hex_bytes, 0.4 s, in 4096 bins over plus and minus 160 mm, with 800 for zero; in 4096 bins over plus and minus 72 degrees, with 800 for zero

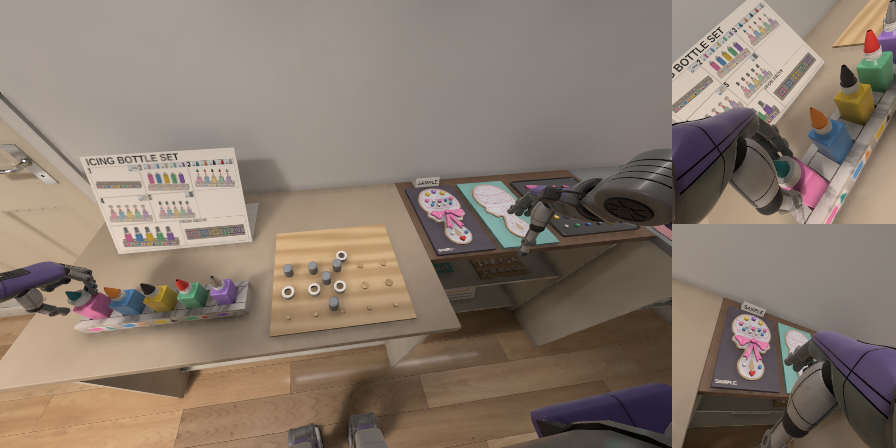R 394 367 312, 0 100 0, 34 0 94, 96, tips 15 -12 123, 21 106 124, 4 106 125, -13 107 122. L -589 493 212, 0 100 -1, -32 -1 -95, 38, tips 14 -18 124, 24 -71 126, 6 -71 126, -10 -42 57. Base. Camera 1429, 0 75 66, 100 0 0

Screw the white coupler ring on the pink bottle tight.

8008008008008008000008008008008008008008008008008008008008078058027F780056093280F7E480080180D801800802804801809839800800800
